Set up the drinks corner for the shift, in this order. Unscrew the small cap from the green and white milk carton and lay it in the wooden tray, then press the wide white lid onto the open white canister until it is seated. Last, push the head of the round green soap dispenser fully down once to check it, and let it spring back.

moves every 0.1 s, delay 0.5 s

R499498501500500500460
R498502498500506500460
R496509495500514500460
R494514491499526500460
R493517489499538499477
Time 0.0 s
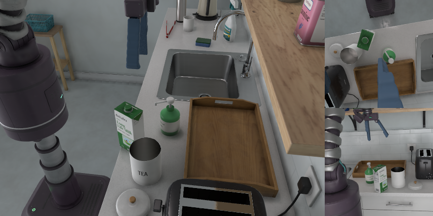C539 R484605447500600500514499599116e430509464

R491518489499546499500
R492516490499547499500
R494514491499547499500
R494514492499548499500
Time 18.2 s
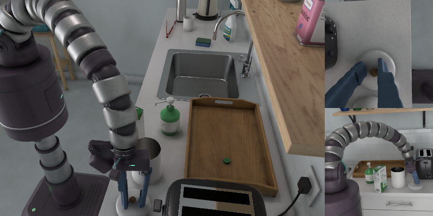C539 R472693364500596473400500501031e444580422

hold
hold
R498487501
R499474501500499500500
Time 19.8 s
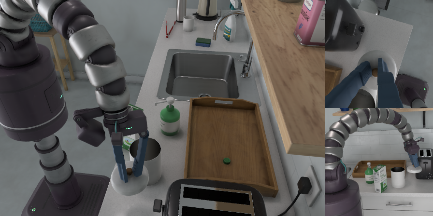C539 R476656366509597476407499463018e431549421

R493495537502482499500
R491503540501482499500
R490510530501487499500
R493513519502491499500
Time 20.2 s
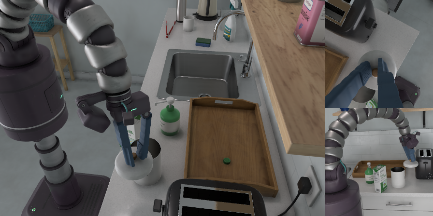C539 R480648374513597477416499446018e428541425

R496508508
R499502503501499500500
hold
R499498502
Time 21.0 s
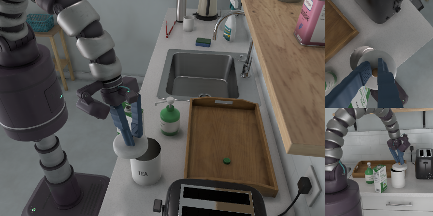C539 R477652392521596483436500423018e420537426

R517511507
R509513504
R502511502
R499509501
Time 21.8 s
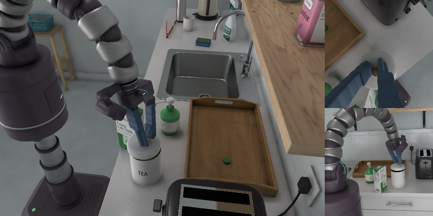C539 R487658396520596483436499423018e430543429

R500511502
R500513502
R500511500
R497505501
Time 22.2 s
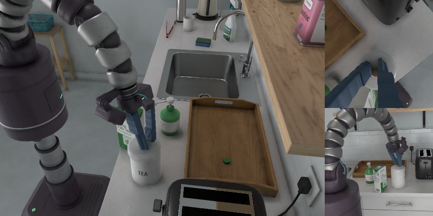C539 R487660395522596484436502423018e429545428

hold
hold
R498503501
R498501501500500500522
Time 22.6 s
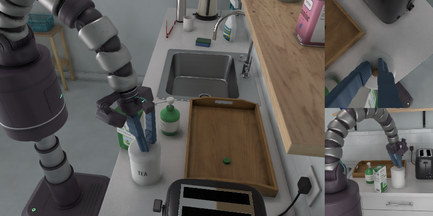C539 R487663396521596482436500423018e432546429

hold
hold
R498500501
R498499501
R496495499
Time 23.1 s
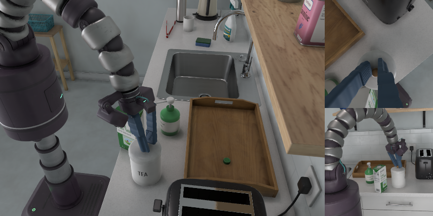C539 R487663396521596482436499423018e432546429

R495490498
R496483499
R499479503500500500460
R505481515500498498500
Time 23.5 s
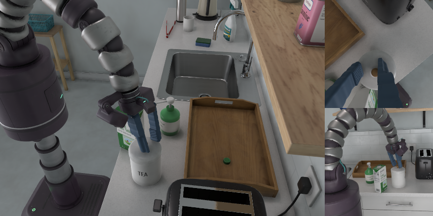C539 R487663395521596482436500423040e431546429

R511487529499496497500
R516491543498493495500
R521493552498490493500
R522493556497487491500
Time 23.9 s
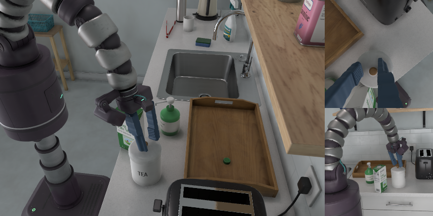C539 R486658394521596482436500423040e429542429

R523492557497486490500
R523492558497486489500
R523494557497487489500
R522494556497488491500
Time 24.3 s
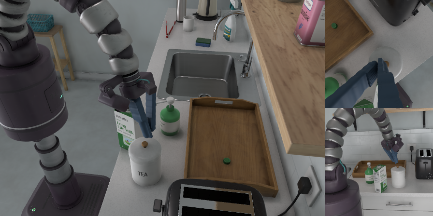C539 R492654409528594481442500418000e430536440

R521493551498490493500
R516494539499493495500
R509496525500496497500
R504497513
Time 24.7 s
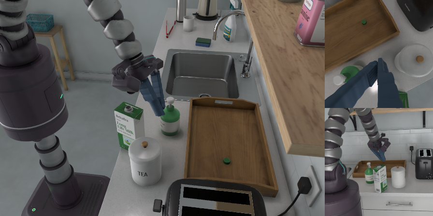C539 R502651433544587480459500409000e435533462

hold
hold
hold
R502503509500500499500
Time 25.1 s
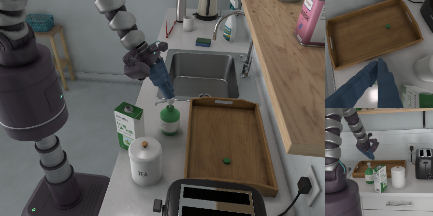C539 R510649451553582482469499405000e439534480

R504508516
R503513513
R500514504e508513504
R499513500e506511499
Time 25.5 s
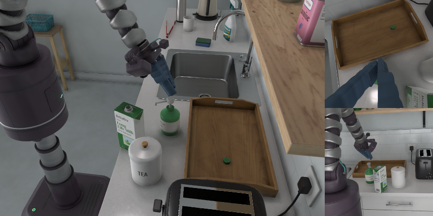C539 R511649453554582483470500404000e438534480

R498510500e505510501
R499508501e505509502
R499507501e505508502
R499507500e504507501
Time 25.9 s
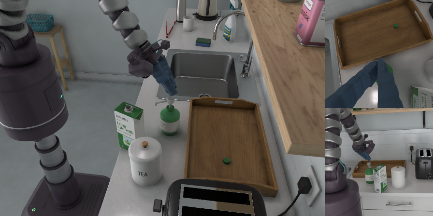C539 R512654458555582482470499405000e442539486

R499507500e504507501
R499506500e503505500
Re503505500
hold
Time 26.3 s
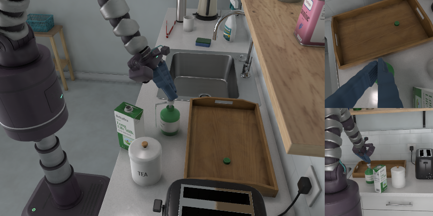C539 R512658458555581483470500404000e443542487

hold
R498503500
R498495500
R498486501
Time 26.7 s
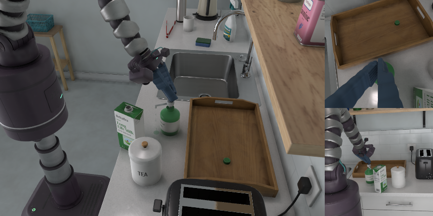C539 R512659458555581483471500404000e444543487

R498478501
R497473501500500500540
R494467502500500500540
R491463502500500500540
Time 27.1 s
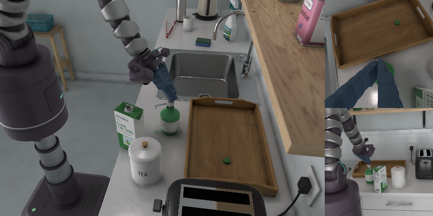C539 R512659458555581483471500404000e443542487

R488460503500500500540
R486460504500500501534
R488468503
R493478503
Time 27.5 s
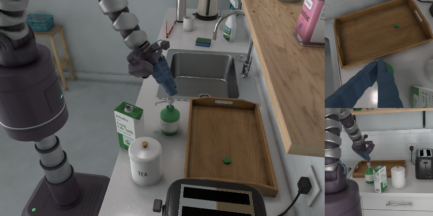C539 R512649458555582483470500404001e437533485

R497488501
hold
R499498500
hold
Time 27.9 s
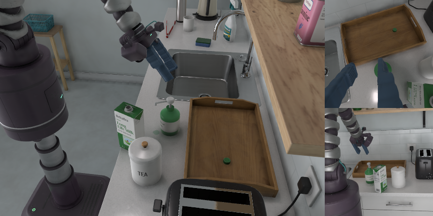C539 R506633460555581483471500404060e426521482

hold
hold
hold
hold
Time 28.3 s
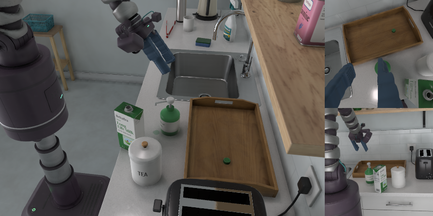C539 R505629460555582483471500404060e424519481

hold
hold
hold
hold
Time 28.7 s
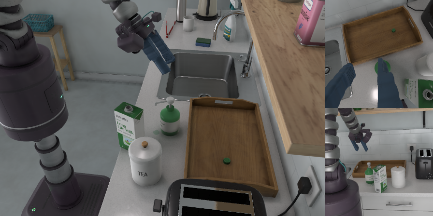C539 R505629460555582483470500404060e424519481

hold
hold
hold
hold
